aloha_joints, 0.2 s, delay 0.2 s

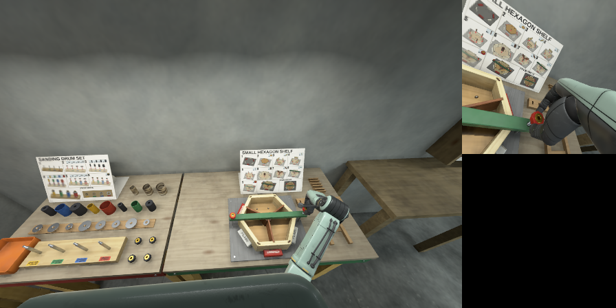R joints -45 18 101 13 -85 -19, 452 458 160, 0 0 -100, 40 92 0, 12, tips 19 35 148, 21 78 149, 9 54 76, -13 52 67. Torso joints 755. Base. Head 86 42. Camera 36 84 902, 5 74 -67, 100 -7 0
[-0.778, 0.322, 1.762, 0.232, -1.477, -0.334, 0.11, 0.019, 0.035, 0.148, 0.021, 0.078, 0.149, 0.009, 0.054, 0.076, -0.013, 0.052, 0.067, 0.755, 0.000, 0.000, 0.000, 1.501, 0.733]

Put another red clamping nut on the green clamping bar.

[-0.780, 0.315, 1.755, 0.230, -1.463, -0.336, 0.00, 0.021, 0.048, 0.145, 0.022, 0.065, 0.146, 0.009, 0.053, 0.076, -0.013, 0.052, 0.068, 0.754, 0.000, 0.000, 0.000, 1.500, 0.733]
